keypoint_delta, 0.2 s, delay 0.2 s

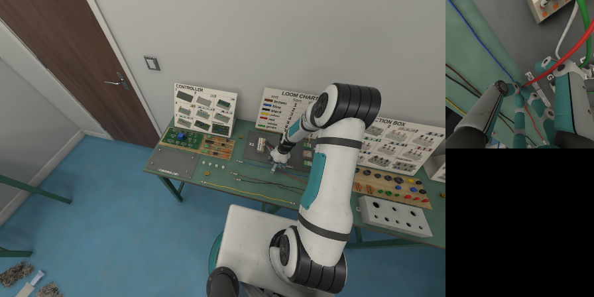R 317 864 461, 0 100 0, 98 0 -19, 8, tips 0 -9 147, 53 -17 146, 5 7 147, -11 15 146, -53 -17 147. Base. Camera 1760, 0 83 55, 100 0 0

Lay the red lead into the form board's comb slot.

R518480507502499495494499504t500500500i500500500m499499500r500500500l500500500 B500500500
